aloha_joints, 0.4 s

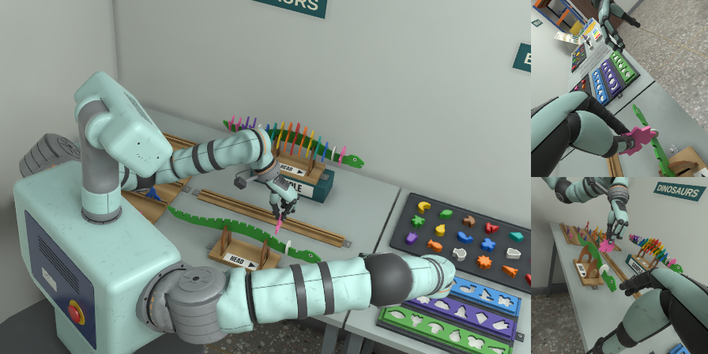R joints 95 58 -129 70 -149 -69 -69, 500 -236 172, -32 32 -89, 41 89 17, 81, tips 13 -10 103, 18 89 104, 3 90 105. L joints 50 21 -30 94 82 -101 26, 499 20 184, -3 3 -100, -54 84 4, 0, tips 13 -32 105, 14 -44 106, 5 -37 56. Torso joints 311. Base. Camera -416 -812 1354, 54 53 -65, 74 -67 7
[0.870, 0.367, -0.528, 1.647, 1.429, -1.758, 0.453, 0.00, 0.013, -0.032, 0.105, 0.014, -0.044, 0.106, 0.005, -0.037, 0.056, 1.655, 1.016, -2.256, 1.228, -2.602, -1.201, -1.210, 1.00, 0.013, -0.010, 0.103, 0.018, 0.089, 0.104, 0.003, 0.090, 0.105, 0.311, 0.000, 0.000, 0.000]

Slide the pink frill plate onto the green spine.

[0.935, 0.241, -0.559, 1.394, 1.378, -1.624, 0.199, 0.00, 0.013, -0.039, 0.102, 0.015, -0.037, 0.104, 0.005, -0.038, 0.056, 1.656, 1.017, -2.257, 1.230, -2.602, -1.200, -1.211, 1.00, 0.013, -0.010, 0.103, 0.018, 0.089, 0.104, 0.003, 0.090, 0.105, 0.311, 0.000, 0.000, 0.000]
